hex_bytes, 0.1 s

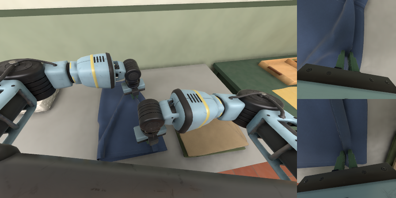R 7 460 128, 1 100 -6, 95 1 31, 12. L -82 460 378, -5 99 13, 94 0 35, 13. Base. Head 5 52. Camera 478, 0 79 62, 100 0 0

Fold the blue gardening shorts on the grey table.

800800800800800800DDA7FE7FB800800800800E37800800800800800
